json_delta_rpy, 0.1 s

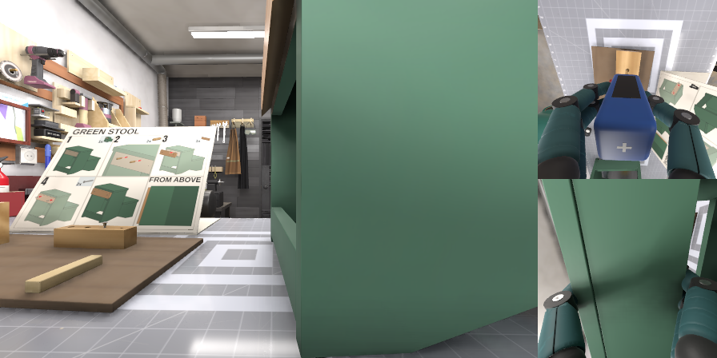R 532 23 1232, -36 93 -1, 0 -1 -100, 95, tips 0 -58 149, 12 48 146, -12 60 149. L 268 730 1205, -1 0 -100, 93 38 -1, 35, tips 0 24 145, 12 -28 147, -12 -28 147. Base. Head 25 0. Camera 188 39 1080, 91 42 0, 42 -91 0

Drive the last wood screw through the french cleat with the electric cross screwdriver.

{"right": {"grip": 0.63}, "left": {"position": {"x": 8.5, "y": -9.4, "z": 17.3}, "rotation": {"roll": 1.5, "pitch": -1.0, "yaw": 0.4}, "grip": 0.16}}
